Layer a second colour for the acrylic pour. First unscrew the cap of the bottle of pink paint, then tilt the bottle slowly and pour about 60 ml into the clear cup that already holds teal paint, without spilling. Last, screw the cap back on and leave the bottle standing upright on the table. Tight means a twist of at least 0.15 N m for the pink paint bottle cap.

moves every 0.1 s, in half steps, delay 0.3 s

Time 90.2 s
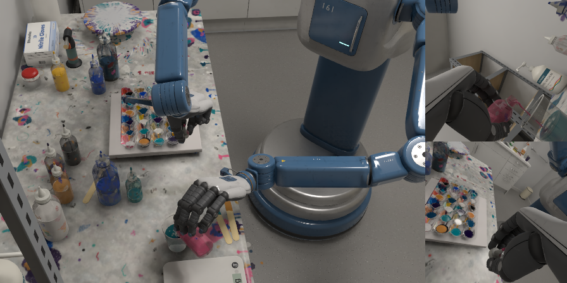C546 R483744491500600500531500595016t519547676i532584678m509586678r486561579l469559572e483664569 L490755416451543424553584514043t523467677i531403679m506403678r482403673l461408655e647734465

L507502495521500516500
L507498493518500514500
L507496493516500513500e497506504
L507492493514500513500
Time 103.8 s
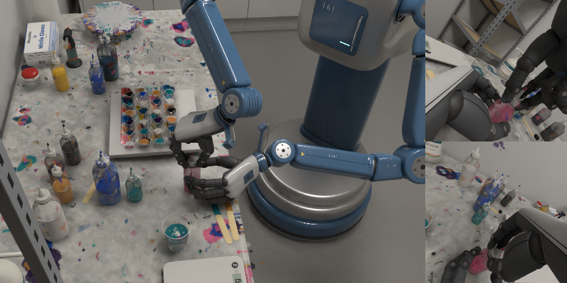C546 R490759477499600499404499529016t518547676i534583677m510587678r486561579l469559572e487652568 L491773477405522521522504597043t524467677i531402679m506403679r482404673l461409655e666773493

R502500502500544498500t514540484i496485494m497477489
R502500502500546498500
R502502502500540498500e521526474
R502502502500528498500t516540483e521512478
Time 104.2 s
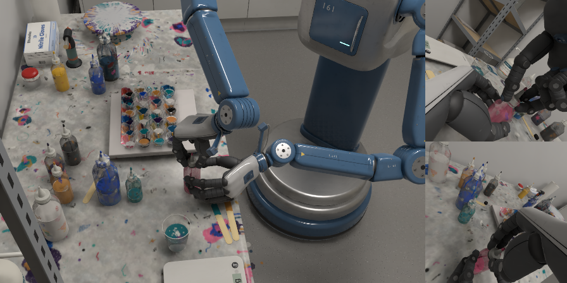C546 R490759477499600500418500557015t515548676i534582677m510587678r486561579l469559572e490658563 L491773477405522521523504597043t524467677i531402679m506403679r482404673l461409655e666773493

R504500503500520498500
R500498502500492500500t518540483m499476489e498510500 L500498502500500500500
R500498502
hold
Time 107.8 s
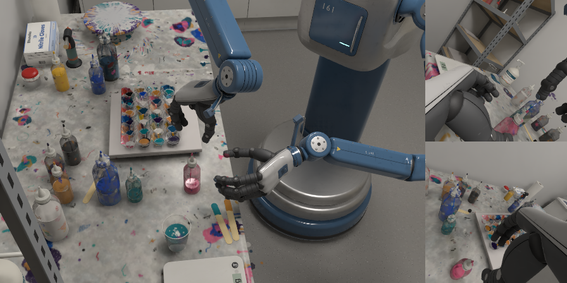C546 R490733484499600500421500561065t521523676i534609678m509610678r486557593l470556584e489641571 L514759471405522522523504597088t521488677i530379678m506378678r482378673l461375655e689763484

hold
hold
hold
hold
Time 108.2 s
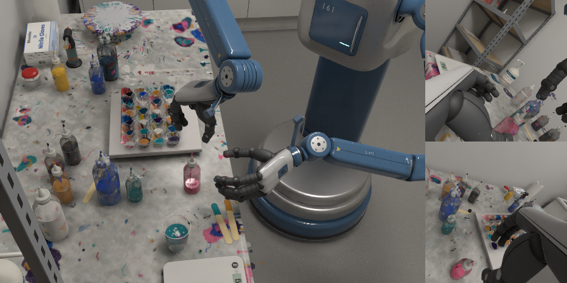C546 R490733484499600500421500561065t521523676i534609678m509610678r486557593l470556584e489641571 L514759471405522522523504597088t521488677i530379678m506378678r482378673l461375655e689763484

hold
hold
hold
hold
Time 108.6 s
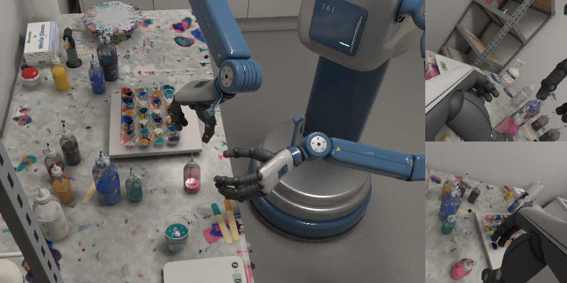C546 R490733484499600500421500561065t521523676i534609678m509610678r486557593l470556584e489641571 L514759471405522522523504597088t521488677i530379678m506378678r482378673l461375655e689763484

hold
hold
hold
hold
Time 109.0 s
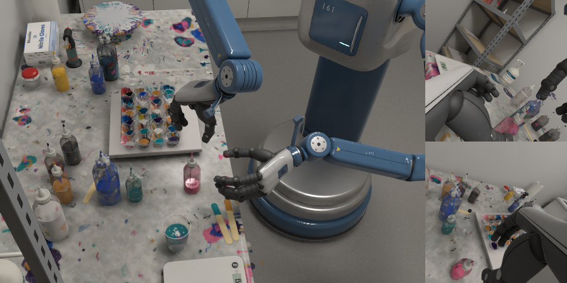C546 R490733484499600500421500561065t521523676i534609678m509610678r486557593l470556584e489641571 L514759471405522522523504597088t521488677i530379678m506378678r482378673l461375655e689763484

hold
hold
hold
hold
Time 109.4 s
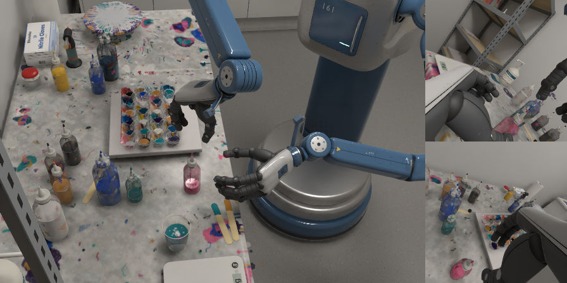C546 R490733484499600500421500561065t521523676i534609678m509610678r486557593l470556584e489641571 L514759471405522522523504597088t521488677i530379678m506378678r482378673l461375655e689763484

done
